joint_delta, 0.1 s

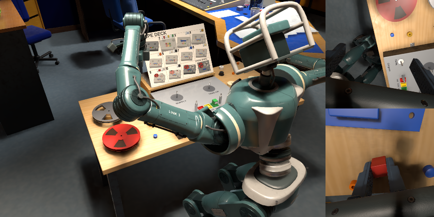R joints 91 113 -99 100 -92 83 -96, 235 -607 23, 0 0 -100, 99 -12 0, 23. L joints 147 54 -108 94 -54 116 93, 369 299 374, 0 0 -100, 76 -65 0, 110. Torso joints 263. Base. Camera -332 768 838, 62 -52 -59, -65 -76 -2

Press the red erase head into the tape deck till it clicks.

R500500500500500500500477 B500500500
